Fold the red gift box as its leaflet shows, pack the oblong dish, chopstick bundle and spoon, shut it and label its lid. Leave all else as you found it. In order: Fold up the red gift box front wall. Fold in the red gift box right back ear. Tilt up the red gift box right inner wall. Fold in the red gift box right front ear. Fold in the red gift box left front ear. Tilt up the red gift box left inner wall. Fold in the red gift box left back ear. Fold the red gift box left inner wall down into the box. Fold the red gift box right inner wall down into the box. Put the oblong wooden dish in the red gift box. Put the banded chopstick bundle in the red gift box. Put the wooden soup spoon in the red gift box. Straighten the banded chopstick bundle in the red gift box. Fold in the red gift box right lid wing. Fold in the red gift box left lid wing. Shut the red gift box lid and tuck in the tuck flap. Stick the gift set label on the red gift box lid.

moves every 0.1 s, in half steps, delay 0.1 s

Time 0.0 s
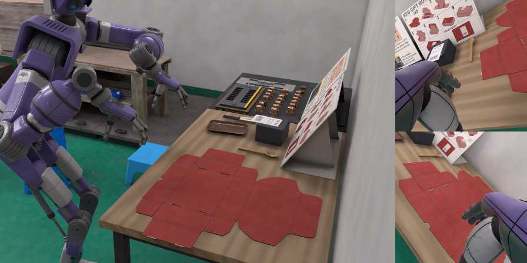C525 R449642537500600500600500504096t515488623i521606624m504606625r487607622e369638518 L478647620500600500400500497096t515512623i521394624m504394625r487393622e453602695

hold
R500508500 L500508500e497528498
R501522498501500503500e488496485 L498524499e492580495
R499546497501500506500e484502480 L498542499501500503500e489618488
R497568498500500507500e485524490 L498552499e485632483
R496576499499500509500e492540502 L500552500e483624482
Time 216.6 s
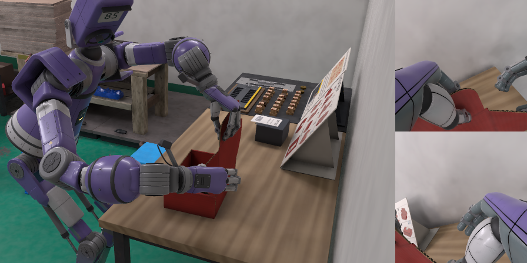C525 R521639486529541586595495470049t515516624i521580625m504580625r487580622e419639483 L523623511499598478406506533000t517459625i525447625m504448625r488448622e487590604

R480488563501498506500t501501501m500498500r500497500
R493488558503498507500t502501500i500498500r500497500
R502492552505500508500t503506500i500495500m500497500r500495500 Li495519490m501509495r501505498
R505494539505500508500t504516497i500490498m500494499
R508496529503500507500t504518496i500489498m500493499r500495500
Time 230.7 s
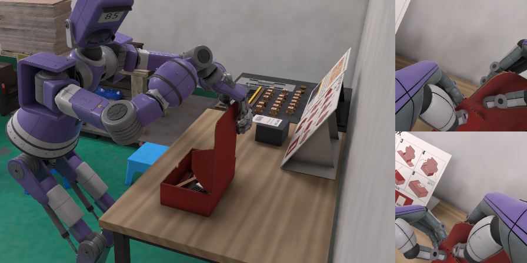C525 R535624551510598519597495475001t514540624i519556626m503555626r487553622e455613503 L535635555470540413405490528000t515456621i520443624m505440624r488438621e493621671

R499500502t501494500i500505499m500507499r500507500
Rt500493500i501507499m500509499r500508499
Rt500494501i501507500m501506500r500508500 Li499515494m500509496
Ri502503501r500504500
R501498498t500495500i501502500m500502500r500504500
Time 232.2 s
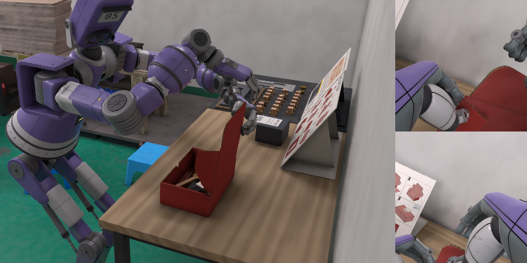C525 R539607548526595517593480470039t515520624i521574625m504574625r487574622e456606504 L539636553470540413405490528000t516455621i521442625m505441625r488440620e494622668

R546496484498498489500e504496505
R540506486498498492500t500497500i500503500m500503500r500502500
R519518493t500496500i500504500m500504500r500503500
R493530503
R469528511499500502500
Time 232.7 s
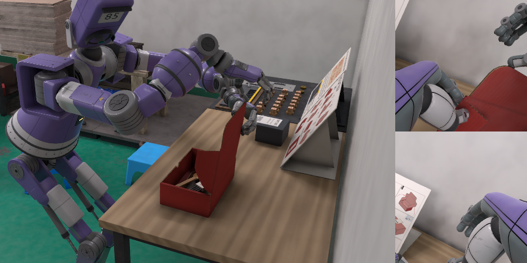C525 R548608545533593516592473472043t515519624i521578625m504578625r487578622e457607505 L539636553470540413405490528000t516455621i520442625m504441624r488440620e494622668

R457530518498500506500t500492501
R459540519497502512500t499486502
R466550511497502519500t499481503 Lt501478489r500501500
R472562499495502526500t498477503
R475554484494502524500t498480501
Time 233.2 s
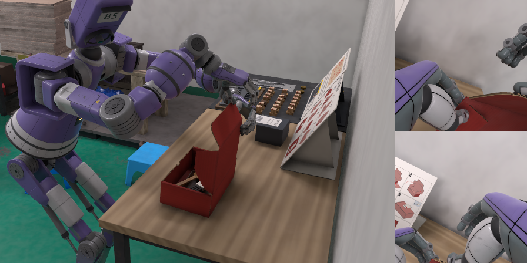C525 R537614548524596514594481471043t517520624i521579625m504579625r487579622e455609502 L538636553470540413405490528000t516456621i520443624m504441625r488439621e494622668

R474540471490502522500t497485500
R477536466490500522500t495486500
R481536464490500522500
R483534463492500523500t496498499i500499500m500499500r500499500e490492489
R485534464494500527500t498505499
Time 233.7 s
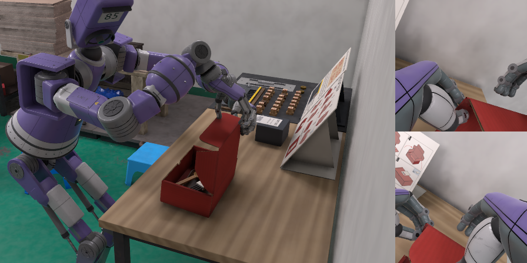C525 R531622541506600507596496471057t516506625i521579625m504579625r487579622e454610500 L539636553470540413405490528000t515456622i520443624m504441625r488439621e494622668

R489530466499500531500t499511500i500498500m500498500r500498500
R492528471502498530500t500505500i500496500m500498500
R494524477503498528500t500514499i500490499m500494499
R495516485501500517500t500524496i499484497m500491498r500493500
R497508493500500507500t500526495i499483496m500491498
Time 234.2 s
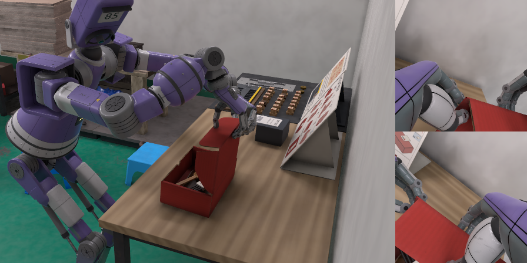C525 R527629533479597507593522472044t516516624i521575625m504575625r487576622e455607502 L539636553470540413405490528000t516456622i520443624m504441625r488439621e494622668

Rt501518496i499486497m500492499r500494500
Rt500506499i500488499m500494500r500492500
Rt500499501i500491499r500493500
R497506498t500497501i500492499m500496500
R489508498499502497500t499496501i499496499m501500500r500501500 L499506504
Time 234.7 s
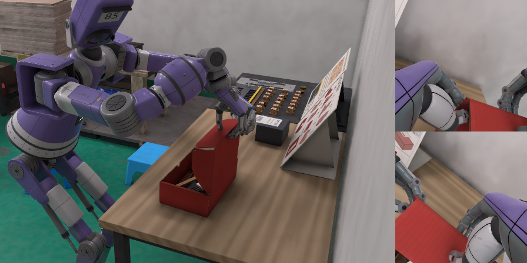C525 R527629533477597507593524472025t516528623i521569625m504568625r487565622e455607502 L538636553470539413405490529000t515457622i520444624m504442625r488439621e494622668

R482510498498506496500t498495501i499500500m500503500r500505500 L493504507
R479510496496508495500t498492501i500506500m500508500r500510500 L490502508t501476488i500513495
R481510497497506493500t499493501i500507500r500509500 L490502508t501482491i500510496m500507497r500502500
R488508500t499494501i500506500 L494500506t501494498i500504499m500503499r500501500
Ri500502500 Lt501501500i499500500m500501500r500501500
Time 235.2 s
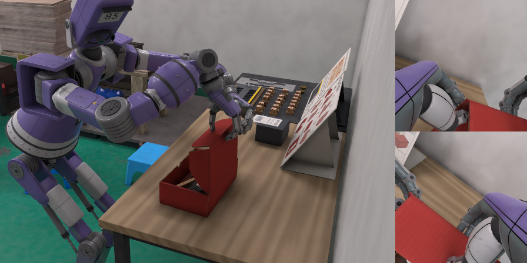C525 R523631532481598506593520468039t516520624i521574625m504574625r487574622e452609499 L536635554470540413405490528000t514457622i521444624m504440625r488437622e494622670

R500504500t499498500 Lt501501500i499499500m500499500r500500499
Rt499499500 L502502501i500498499m500499499
hold
Rt499500500 L498502499t501500499i500497500m500498499r500497500
Rt499501500 L493500496t501510500i500490501m500492500r500492500
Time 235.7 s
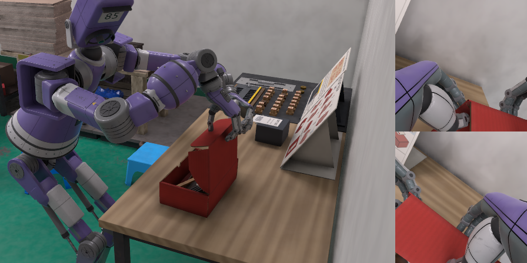C525 R523631532482598506593519467045t515516624i521576625m504575625r487576622e452609498 L536635555470540413405490528007t514461623i520441624m504438625r488437621e493622670

R497504501m500501500r500501500 L488500500t501516501i500489501m500489500r500490500
R487508506499502494500 L494500524t501517501r500494500e491490525
R476512511495502490500 L506502549501502498500t501506501i501502500m500503500r500503501
R470514514496500488500t500502500 L514500540506508494500t500501501i501510500m500511500r500511501
R467518514496500488500t500501500i500502500m500502500r500502500 L515502517512514489500t500500501m500511500r500512500
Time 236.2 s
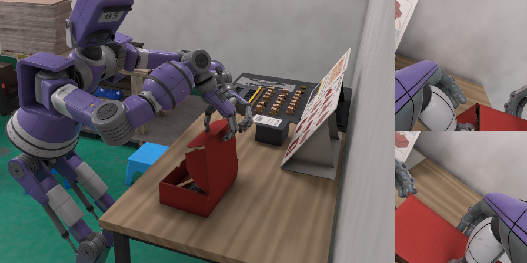C525 R520632534486599505593515466045t514516624i521576625m504576625r487577622e450611497 L535636561470541414405490529031t515477624i521433625m504431625r488430622e492620675

R469522511497500491500 L514502500514520485500t500494500i499500500m500499500r500505500
R469526511499500494500t501499500i500503500m500502500r500502500 L516504498517522485500t501482496i499504498m500500499r500502500
R474526511498500496500 L517506499518522483500t500496500i500502500m500503500r500501500
R477524509498500496500t500499500i500501500 L517504499519524481500t500499501m500504500
R487516506 L517504499519524481500t499501502m500503501
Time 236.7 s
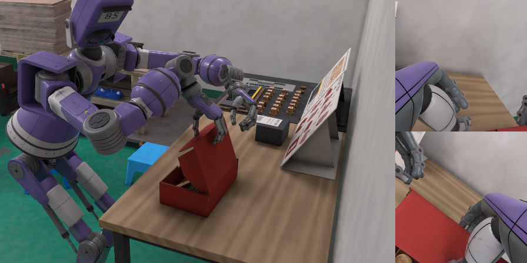C525 R512637537493600502594508466049t515514624i521579625m504579625r487579622e446615492 L539637562462557428411498545013t515468623i521441625m504438625r488439622e493620671

L517504499519526481500t500497500
L517506499519526481500t501489497i500506499m500504499
R500504500 L517506499520526480500t500499500i500500501m500501500
Ri500499500 L517506496519526479500
L515506495518526480500
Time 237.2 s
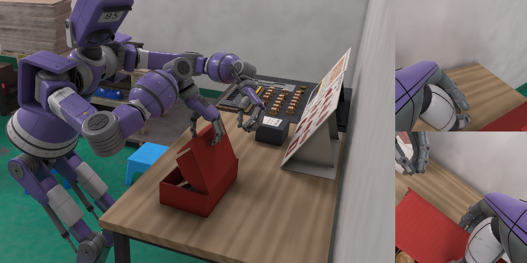C525 R511638537493600502594507466050t515513624i521579625m504579625r487579622e445617492 L543639563459576450425503566007t516463623i521442625m504442625r488440622e497617661

Rt500502500 L513510494518526480500i500499500m500499500
L512510493518528480500
L509512489515528481500
Rt500503500 L509512487512528482500
L508516481512528482500
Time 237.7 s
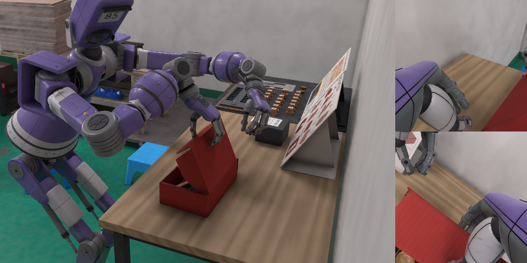C525 R511638537493600502594507466050t515513624i521579625m504579625r487579622e445617492 L546642562463588471444504583011t515466624i521441626m504440625r488440622e499614648

L504520476512530482500
L501522472512530482500
L501522469512530482500
Rt499503500 L497526467510532480500
Rt499504500 L495530468508532481500
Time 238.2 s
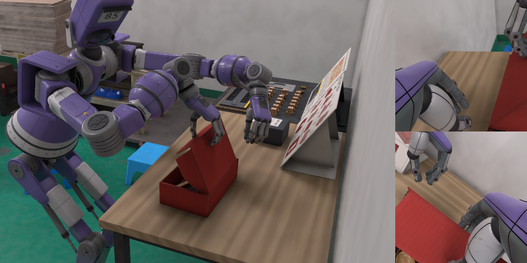C525 R511638537493600502594507466050t515514624i521579625m504579625r487579622e445617492 L547648556473596490470502595011t515466624i521441626m504440625r488440622e499611632

L490534467508530481500
L486540467506530480500
L478552464501530479500
Ri500499501 L475562462499530480500
L473564461500528481500e492524483
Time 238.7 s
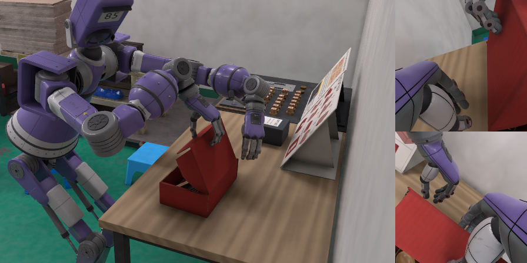C525 R511638537493600502594507466049t515514624i521579625m504579625r487579622e445617492 L544659547490599499498501600011t515466624i521441626m504440625r488440622e496614620

L473558464499526483500
L484536480499516490500
hold
Ri500498499
L500500500
hold
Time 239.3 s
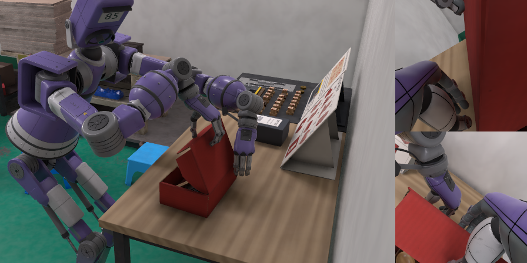C525 R511638537493600502594507466049t515514624i521580626m504579625r487579622e445617492 L540669542500600500514500599011t515466624i521441626m504440625r488440622e495619617

L498504499
Ri499498500 L488516497500502500500
R497504501t500502500i499499500m500501500r501502500 L479528496501504498500
R490514505497502493500 L485524497500504500500
R483526508495502485500t500501500i500500499m500502500r500503500 L494510498
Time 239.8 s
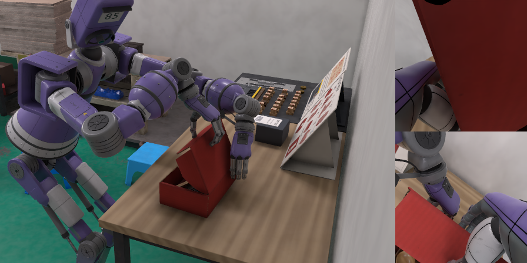C525 R511639538494600502594507466050t515514624i520580625m504579625r488580622e445617492 L537673541500600500515500599011t514466624i521441626m504440625r488440622e495621619

R477536509495502482500t500501500i500501499 Lt501500500
R475540510493504481500t500499500i501502500m500502500r500502500e477522485
R475540513491502477500t500499500i501503500m500502500 Lt502500500
R476540511490500475500t500499500i500503500m500502500r500502500
R477540509490500475500t501500500i500502500 Lt503500501
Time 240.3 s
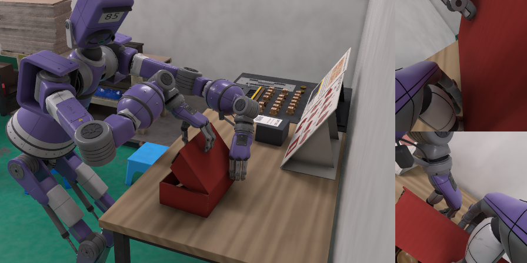C525 R505647540511599495593488464056t514511624i521582625m504582625r488583622e440622489 L537673541500600500516500599010t513466624i521441626m504440625r488440622e495622619

R480536509492500476500i500501501
R488522507495500485500 Lt504500501
hold
Lt504499500
Rt501504500i500499500 Lt504499499
R499504502501500498500t500503500i500501500r500499500
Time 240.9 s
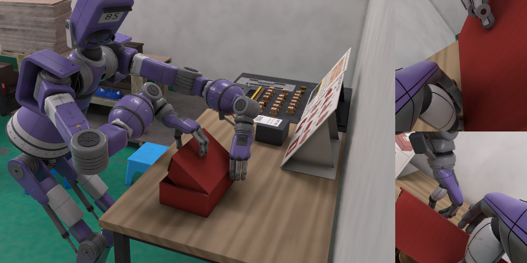C525 R502653541524597490590474465060t515508624i521585626m504583625r487584622e436628487 L537673541500600500516500599011t514466625i521441626m504440625r488440622e495622619

R493516503497500491500t500501500i500501500
R490528505494500484500t500499500m500501500r500501500
R490534505493500481500t500499500i500501500r500502500
R491530503496500483500
R492518502t500501500i500501500m500501500r500502500
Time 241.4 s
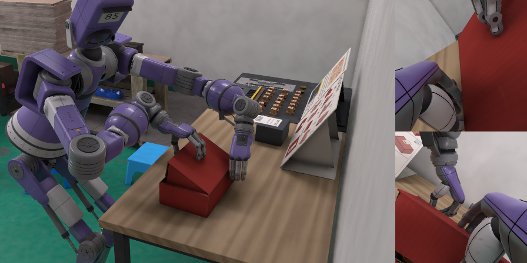C525 R501658542533593486587464466065t514505624i521586626m504585625r487585622e434632487 L537673541500600500516500599010t515465624i521441626m504440625r488440622e495622618

R490508501t500499500i500503500m500504500r500504500 Lt503501501
R490504501502500504500t501497500i500506500m500507500r500506500
R488504500503500509500t501499501r500504500e499490497
R489506502507500519500t501497500i500507499m500507500r500505500
R488510504510500528500t500498500
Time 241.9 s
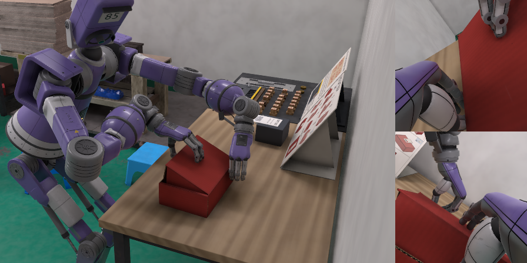C525 R498660542533594487587465466075t515502624i521593626m504592625r487591622e432633487 L537673541500600500516500599011t517467625i521441626m504440625r488440622e495622619

R491514503513500535500 Lt500500499
R496514502513500535500m500499501
R500514500513500535500i499499501 Lt499500500
R502514501514500530500i500497501m500497501 Lt499500500
R502512501507500519500i500496501m500495501e506492499 Lt498500500
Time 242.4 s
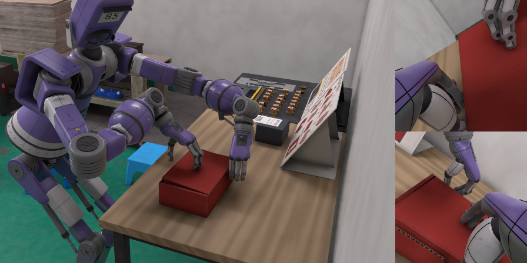C525 R495663543505600498593495464083t515500624i521597625m504598625r487594622e434631488 L537673541500600500516500599011t517466624i521441626m504440625r488440622e495622619

R500510500i500497500
R500506500502500501500m501495501
Rm501495500
Rm501494500
hold
